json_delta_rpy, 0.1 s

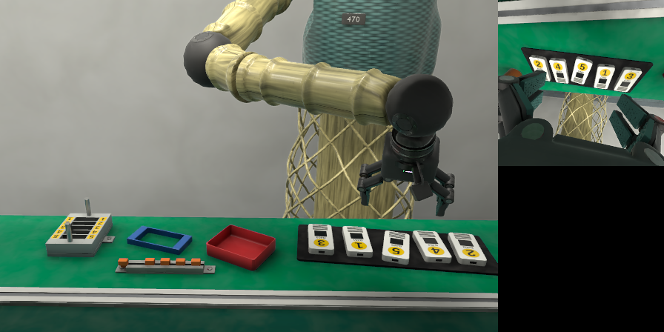R 654 193 906, -51 -3 -86, 6 -100 0, 112. Base. Camera 1420 215 1257, -86 -36 -37, -38 92 0

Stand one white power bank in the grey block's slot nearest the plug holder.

{"arm": {"position": {"x": -4.2, "y": 0.1, "z": -6.2}, "grip": 0.64}}
